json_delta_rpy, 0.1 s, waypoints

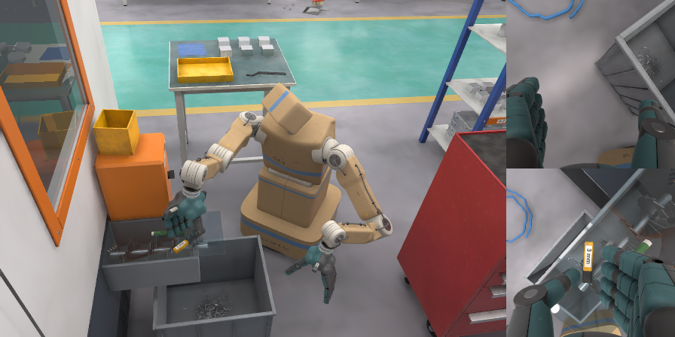R 852 -132 733, 21 -8 -97, -21 -98 3, 34, tips 0 -32 181, 43 28 184, 14 28 184, -14 28 184, -43 28 184. L 634 319 443, 30 -12 -95, -2 -99 12, 156, tips 0 97 180, 43 -93 183, 14 -93 183, -14 -93 183, -43 -93 183. Camera 1598 481 1884, -68 -32 -66, -46 89 4

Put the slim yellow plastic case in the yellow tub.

{"right": {"position": {"x": -1.3, "y": -0.2, "z": -0.4}, "rotation": {"roll": 2.1, "pitch": 0.8, "yaw": -1.5}, "thumb": {"thumb_x": 0.0, "thumb_y": -0.4, "thumb_z": -0.1}, "index": {"index_x": 0.0, "index_y": 0.2, "index_z": -0.1}, "middle": {"middle_x": 0.0, "middle_y": -0.7, "middle_z": -0.1}, "ring": {"ring_x": 0.0, "ring_y": -0.7, "ring_z": -0.1}, "little": {"little_x": 0.0, "little_y": 0.2, "little_z": -0.1}}, "left": {"position": {"x": 0.8, "y": 0.4, "z": 0.5}, "rotation": {"roll": 0.4, "pitch": 0.1, "yaw": -0.1}}}
